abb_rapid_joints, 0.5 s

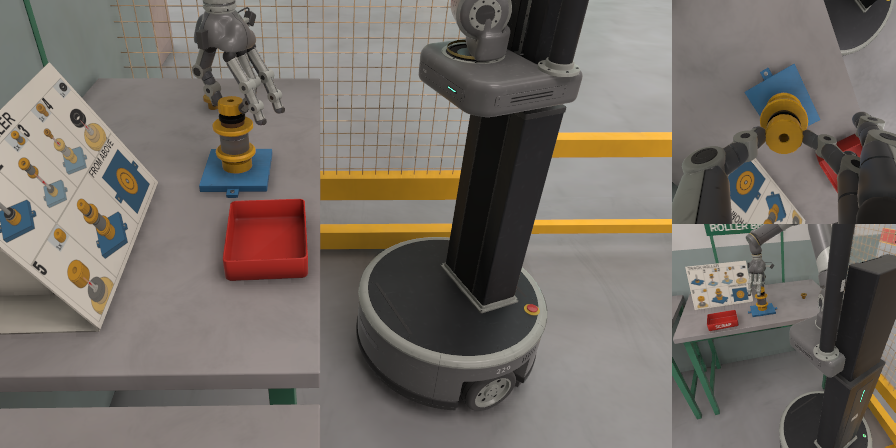R joints 24 36 38 89 -45 76 -130, 653 32 1031, 0 0 -100, -62 78 0, 44, tips 0 -35 176, 30 98 175, 0 33 178, -30 96 176. Torso joints 764. Camera 850 1088 1490, -31 -75 -59, -93 37 1
MoveAbsJ [23.7,35.5,38.3,88.6,-44.8,75.6,-129.9], vmax, fine, tool0;
g_MoveTo 44.3;
Set_thumb [0.0,-34.9,175.6];
Set_index [30.3,97.6,175.5];
Set_middle [0.0,32.7,177.9];
Set_ring [-30.3,96.2,176.0];
Set_torso [764.0];

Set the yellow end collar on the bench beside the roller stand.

MoveAbsJ [23.8,34.8,38.3,88.1,-44.6,76.7,-130.6], vmax, fine, tool0;
g_MoveTo 26.1;
Set_thumb [0.0,-12.6,168.6];
Set_index [30.3,97.9,175.3];
Set_middle [0.0,-2.8,164.7];
Set_ring [-30.3,96.1,176.1];
